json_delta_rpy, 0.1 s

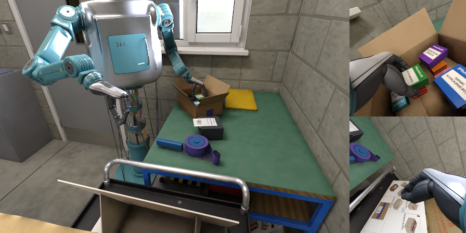R 584 -182 1092, 35 -3 -94, 66 71 22, 0, tips 15 41 124, 22 51 125, 5 50 125. L 185 400 895, 26 -3 -97, -10 -100 0, 63, tips 15 -7 125, 21 -86 126, 4 -85 125. Base. Camera 1150 -269 1409, -78 39 -49, 46 89 -3

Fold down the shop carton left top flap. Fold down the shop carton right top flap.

{"left": {"position": {"x": 0.0, "y": 0.0, "z": 5.5}, "grip": 0.65}}
